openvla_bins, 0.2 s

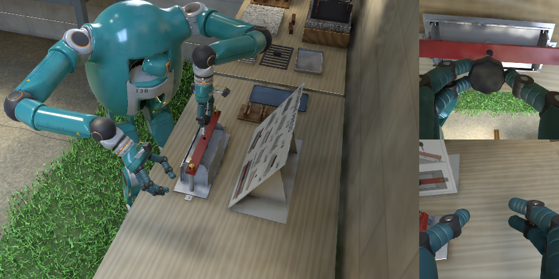R -125 124 1183, 73 65 22, -34 62 -70, 45, tips 0 -31 146, 12 30 146, -12 31 146. L -18 -70 1367, 0 75 66, -25 64 -73, 34, tips 0 25 145, 12 -26 146, -12 -27 146. Base. Camera 1066, 3 -74 -67

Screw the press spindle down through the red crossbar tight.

128 128 128 128 128 128 90 128 128 128 128 128 128 128 128 128 129 135 130 128 128 128 40 128 128 128 128 128 128 128 128 128 128 128 128
